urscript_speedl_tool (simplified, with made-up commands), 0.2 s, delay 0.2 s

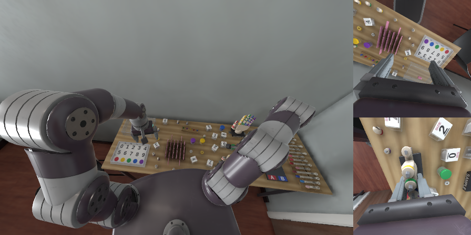R 387 781 263, 0 100 0, 10 0 99, 30. L -159 569 300, 0 100 0, -99 0 -15, 94. Base. Camera 899, 0 79 61, 100 0 0

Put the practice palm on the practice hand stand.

right: speedl(in_tool([-0.004, 0.003, -0.017, -0.01, 0.02, 0.00]), a=5)
right: rq_move(125)
left: speedl(in_tool([-0.002, -0.007, 0.000, 0.00, 0.00, 0.00]), a=5)
left: rq_move(0)
set_base([0.000, 0.000, 0.00])
